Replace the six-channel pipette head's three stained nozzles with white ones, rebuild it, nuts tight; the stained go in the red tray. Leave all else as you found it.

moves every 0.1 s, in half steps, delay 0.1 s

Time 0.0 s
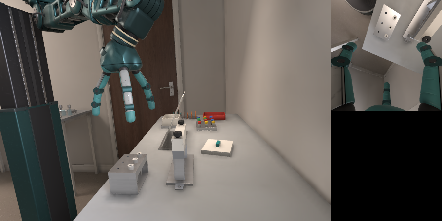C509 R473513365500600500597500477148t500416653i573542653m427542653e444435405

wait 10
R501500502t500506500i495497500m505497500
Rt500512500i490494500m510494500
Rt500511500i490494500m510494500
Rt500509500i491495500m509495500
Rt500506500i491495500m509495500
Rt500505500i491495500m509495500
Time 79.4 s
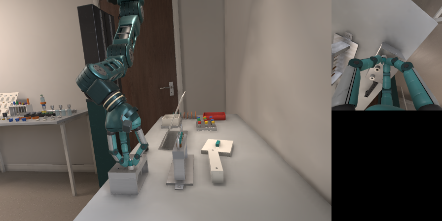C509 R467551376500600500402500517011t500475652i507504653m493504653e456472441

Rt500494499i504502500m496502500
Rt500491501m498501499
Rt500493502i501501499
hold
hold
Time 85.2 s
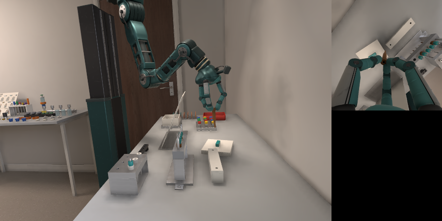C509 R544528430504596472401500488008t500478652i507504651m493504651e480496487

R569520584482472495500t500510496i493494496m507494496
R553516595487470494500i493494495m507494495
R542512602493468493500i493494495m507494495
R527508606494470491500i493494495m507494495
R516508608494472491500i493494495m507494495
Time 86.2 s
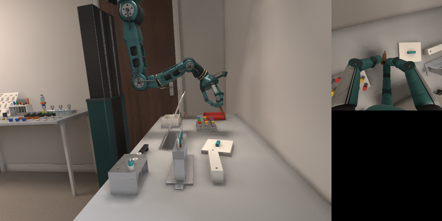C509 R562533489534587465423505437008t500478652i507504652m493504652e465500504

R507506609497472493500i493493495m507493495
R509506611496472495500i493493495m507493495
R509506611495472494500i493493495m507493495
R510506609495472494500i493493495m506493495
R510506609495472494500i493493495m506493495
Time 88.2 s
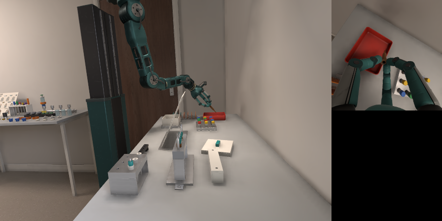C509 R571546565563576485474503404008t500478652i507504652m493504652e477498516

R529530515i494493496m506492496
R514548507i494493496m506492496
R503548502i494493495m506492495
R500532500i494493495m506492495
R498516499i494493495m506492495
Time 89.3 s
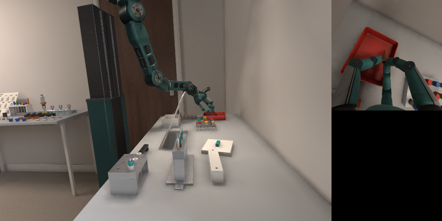C509 R574557567562577484471504404011t500476652i508505652m492505652e483496520

Rt500496499i503502500m497501500
Rt500494500i502501500
Rt500492502i501501501
Rt500494502m500500501
Rt500496501
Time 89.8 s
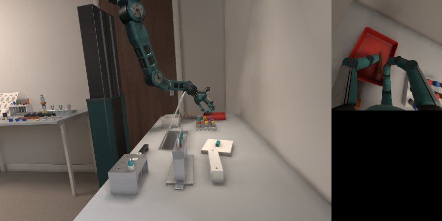C509 R574556567562577484471504404021t500468652i511506652m489506652e482496520

hold
hold
hold
hold
hold
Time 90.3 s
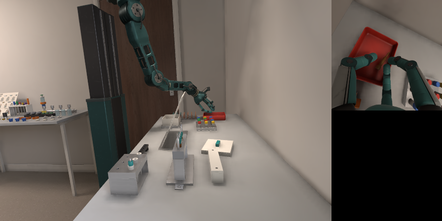C509 R574556567562577484471504404023t500465652i511506652m490506653e482496520

hold
R491488503
R484472506
R488446504
R493424495500502500500
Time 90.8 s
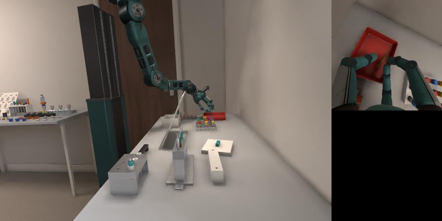C509 R572552568562577484471504404023t500465652i511506652m490506653e480497518

R494426469502510501500
R490446440505520503500
R485470412507528505500
R481488397507532505500
R480496392507534505500
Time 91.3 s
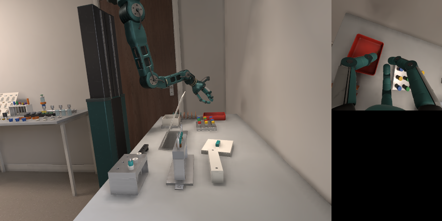C509 R569538553557579478456507410023t500465652i511506652m490506653e473499511

R480498392507534505500
R480498392507534505500
R480498392505534506500
R480496392504534505500
R481496390505536503500
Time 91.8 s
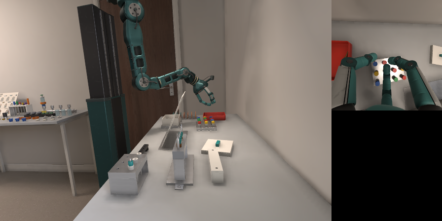C509 R563537523545583468430510429023t500465652i511506652m490506653e464500504

R481496390507536505500
R480498392505534506500
R482496393505534506500
R481496390507534505500
R481496390507534505500
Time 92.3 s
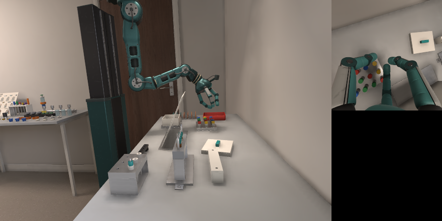C509 R558537494529588462411510455023t500465652i511506652m490506653e460500504

R481496390505534506500
R481496390505534506500
R481496390504534505500
R480496392505534503500
R478496390507534505500
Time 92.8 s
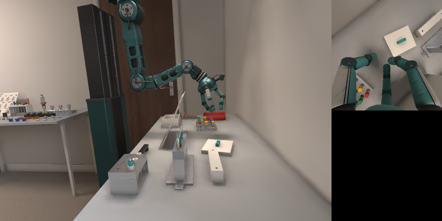C509 R552536464513591461401508486023t500465652i511506652m490506653e467500503

R473496391507534507500
R465494396507534507500
R453492399509530504500
R442492404512522504500
R432490412516510501500
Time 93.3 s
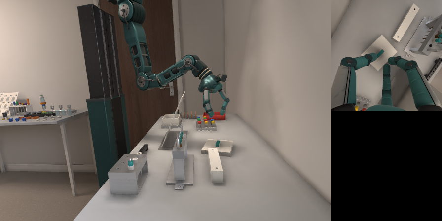C509 R542534436498595468401503516023t500465652i511506652m490506653e475498494

R423488418520502499500
R416486425521500498500
R411486432521498498500
R409486435521498498500
R409490438521498498500
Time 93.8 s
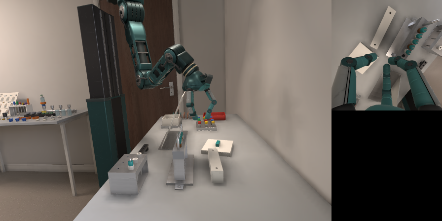C509 R520531415499599487402501517023t500465652i511506652m490506653e474495480

R421510446520498499500
R437532457516500499500
R465550476507500500500
R490556493502500501500
R504542501
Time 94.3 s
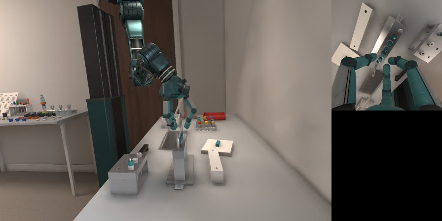C509 R504538404500600500401500517023t500465652i511506652m490506653e471493471

R509522501
hold
hold
hold
R500500500500498500500t500505500i496498500m505497500
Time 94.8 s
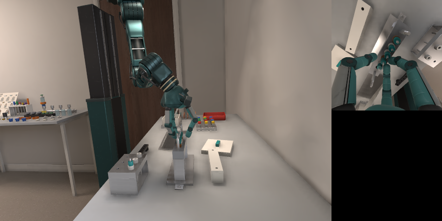C509 R505543405500600500401500517023t500465652i511506652m490506653e471493471

hold
Rt500505500i496497500m505497500
Rt500505500i495497500m504498500
Rt500505500m503498499
Rt500505500
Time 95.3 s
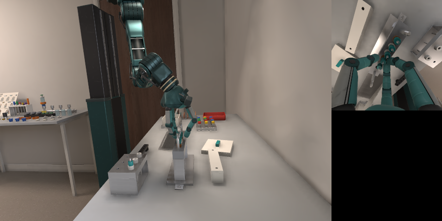C509 R505543405500600500401500516012t500472652i507504654m493504654e471493471

Rt500505500
R502500501500502500500t500505500
Rt500501500
Rt500505498i490495495m509495495
Rt500510495i485491490m515491490
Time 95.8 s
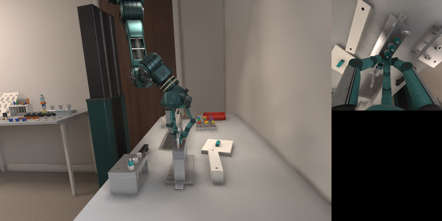C509 R505543405500600500401500517008t500477653i506504654m494504654e471493471

Rt500513494i481489486m519489487
hold
R500496500i481489486m519489487
R500488500i481489487
R500470500
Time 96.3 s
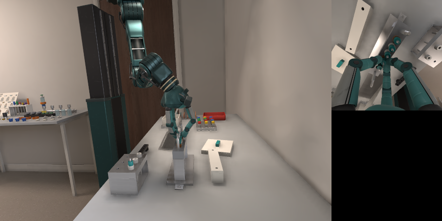C509 R505542405500600500401500517006t500479651i505503653m494503653e471493471

R500454500
R500446500
R496444499
R477450494500504500500
R455458488500510500500
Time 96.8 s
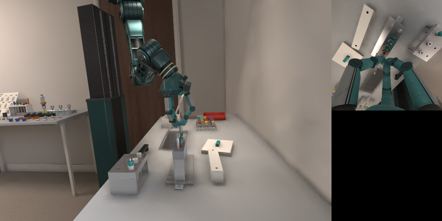C509 R504529405500600500401500517006t500479651i505503654m494503653e471492469

R433478485500516500500
R418498482500520500500
R409508481502520501500
R409510481502520501500
R416520481500520500500
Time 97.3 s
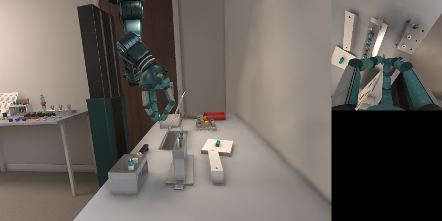C509 R484526400500600500405500532006t500479651i505503654m494503653e463491467

R428532484500518500500
R451546490499512502500
R475554495
R491538499
hold
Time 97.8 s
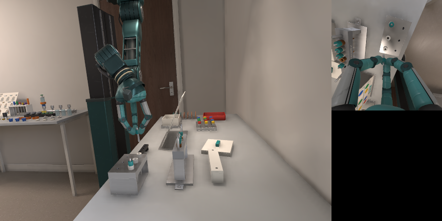C509 R470537397500600500410500543006t500479651i505503654m494503653e459492469

hold
R502500501
R500504500
R499518497
R499534494
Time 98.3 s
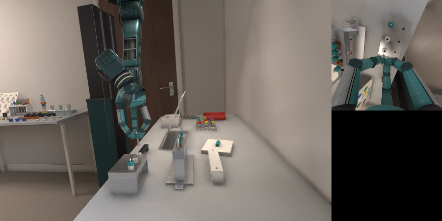C509 R470538397500600500410500543006t500479651i505503654m494503653e460492469

R501534496
R499522497
R500510500
hold
hold
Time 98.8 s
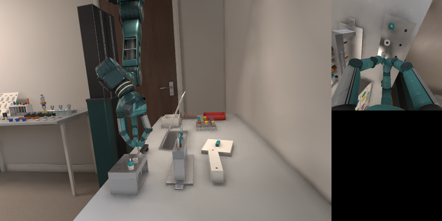C509 R470545396500600500410500543006t500479651i505503654m494503653e460492469

hold
R500522500
R500542500
R502532501
hold
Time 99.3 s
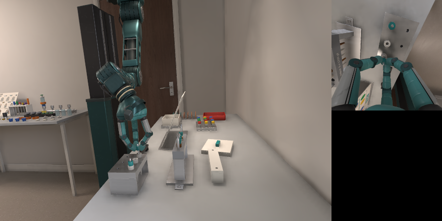C509 R470550396500600500410500543006t500479651i505503654m494503653e460492469

R500500500
hold
Rt500494499i499500498m501500498
R500500500t500496498i504502500m496502500
Rt500496498
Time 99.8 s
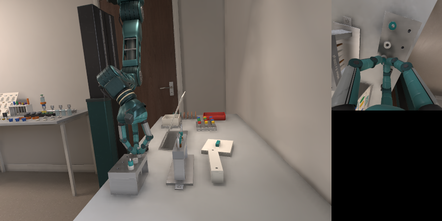C509 R470550396500600500410500543009t500476651i506504653m493504653e460492469

Rt500492500i504502500m496502500
Rt500492502i504502500m496502500
Ri504502500
Rt500498502
Ri501501499
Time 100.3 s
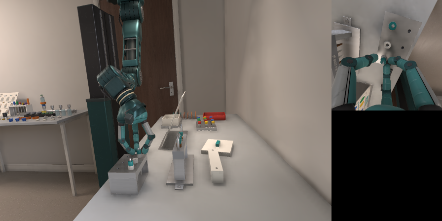C509 R470551396500600500410500543024t500467652i512507653m488507653e460492469

Rm500500499
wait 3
R496498502
R493492503
R496470502
R498450499
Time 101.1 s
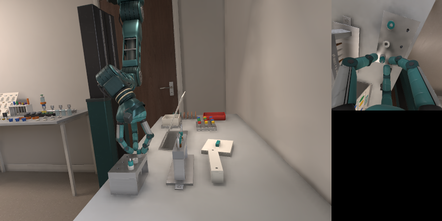C509 R469546396500600500410500543024t500467652i512507652m488507652e459493470

R499446484500494500500
R497454466500490500500
R494472445500484500500
R490490430503480499500
R490498423503478499500
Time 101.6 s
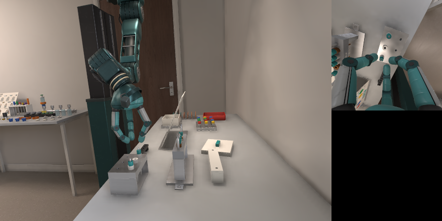C509 R468538386500600500405500532024t500467652i512507652m488507652e458485457

R491498428500480500500
R495498455497488501500
hold
hold
hold
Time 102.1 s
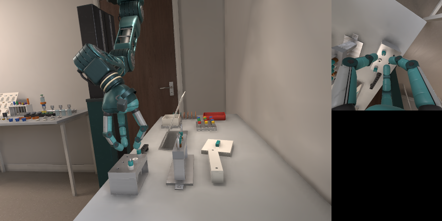C509 R467538376500600500403500523024t500467652i512507652m488507652e456476445

hold
hold
R500528500499500497500
R502552501501498496500
R502562501501498496500
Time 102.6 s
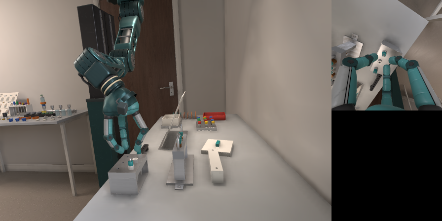C509 R467544376502600500403501523024t500467652i512507652m488507652e456476445

R500558500498500496500
R502544501
R503526499
hold
hold
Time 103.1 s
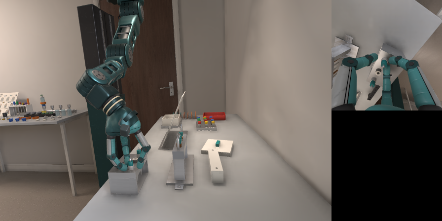C509 R467553376503600499403503523023t500467652i512507652m488507652e455472441

Ri500500501m499500501
R500502500
hold
Rm499501501
Rt500503500i498499500m502499500
Rt500508500m503499500
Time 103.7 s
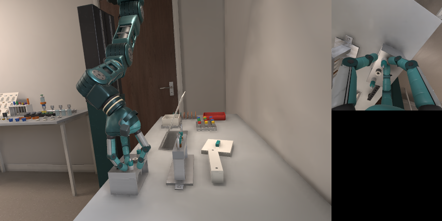C509 R467553376503600499403503523022t500468652i511507652m488507652e455471441

R501500503500502500500t500512500i498499500
Rt500512500
Rt500512500
Rt500500499i498499499m502499499
Rt500502497i493496496m507496496
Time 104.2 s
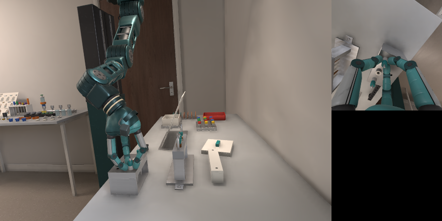C509 R468553376503600499403503523012t500480654i510506653m490506653e455473442

Rt500505496i488494493m511494493
Rt500508497i489494494m511494494
Rt500508497m509495495
R501498498500498500500i491495495
Rt500509496
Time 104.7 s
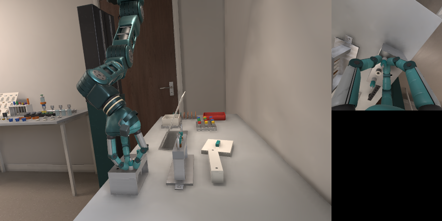C509 R467553376503600499403503523009t500478652i508504651m493504651e455472442

hold
hold
R500496500
R500486500
R500454500
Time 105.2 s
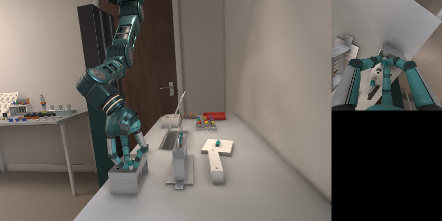C509 R467552376503600499403503523009t500479652i508504651m493504651e455473442

R502420501
R501404503
R502404504
R517418517
R536436532
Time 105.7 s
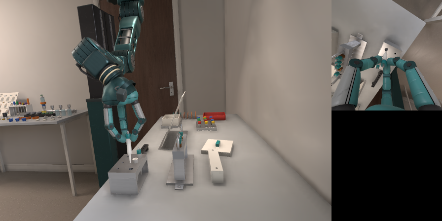C509 R469529377503600499403503523009t500479652i508504651m493504651e457478447

R552458551502498501500
R565472561502496501500
R570478568502496501500
R572478569502496501500i492494495m507495496
R571480566502496501500
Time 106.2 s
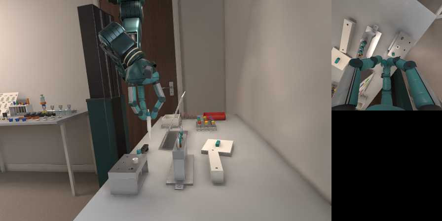C509 R486520393502600499402502520009t500479652i508504651m493504651e464487459

R569480565
R569480565502498501500
R567482565502496501500
R561498559502496501500
R550520547
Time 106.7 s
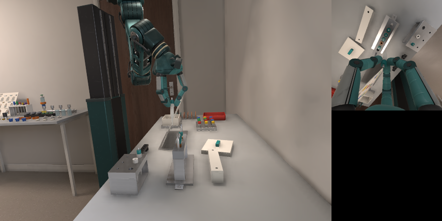C509 R503516410500600500401500517009t500479652i508505651m493504651e471492469

R530546528
R510560510500500500500i492494495m507495496
R500542500i492494495m507495496
R498516499i492494495m507495496
Ri492494495m507495496
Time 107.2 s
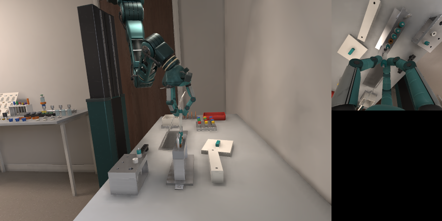C509 R507526414500600500401500517009t500479652i508505651m493504651e472494475

Ri492494495m507495496
Ri492494495m507495496
R503506499i492494495m507495496
R506512499t500509496i492494495m507495496
R504514501i493494495m507494496
R502512501i493494495m507494495
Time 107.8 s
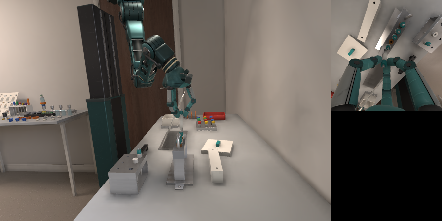C509 R508528414500600500401500517009t500479652i508505651m493504651e472494476

R502510501i493494495m507494495
R502508501i492493495m507494495
R500506500i492493495m506495496
Ri492493495m506495496
Ri492493495m506495496
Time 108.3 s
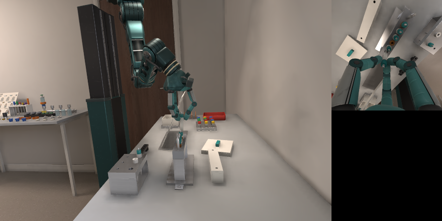C509 R508530414500600500401500517009t500479652i508505651m493504651e471495476

Ri493493495m507494496
R499502502i493493495m507494496
R499518502i493493495m507494496
R497536501i493493495m507494496
R496552499i493493495m507494496
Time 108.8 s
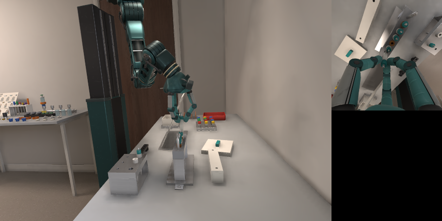C509 R508534414500600500401500517009t500479652i508505651m493504652e471495477

R496558499i493493495m507494495
R496548499i493493495m507494495
R497530501i493493495m507494495
R497514501t500508497i494494497m505496497
Rt500507497i496495497m503497498
